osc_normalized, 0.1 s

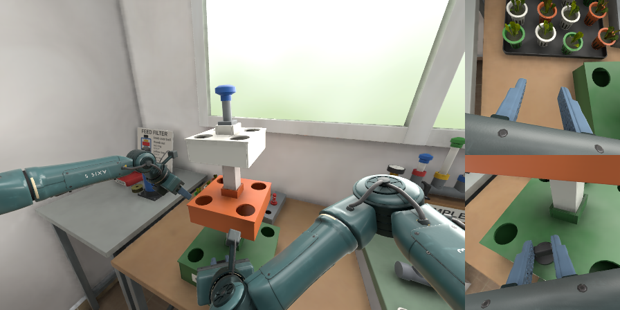R 419 29 100, 80 17 -57, 20 -98 0, 25. L 644 182 158, 45 -37 -81, -63 -77 0, 46. Base. Head 0 20. Camera 122 0 502, 94 0 -34, 0 -100 0

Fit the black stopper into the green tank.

[0.000, 0.000, 0.000, 0.000, 0.000, 0.000, 0.28, 0.000, 0.000, 0.000, 0.000, 0.000, 0.000, 0.17, 0.000, 0.000, 0.000, 0.000, 0.000]
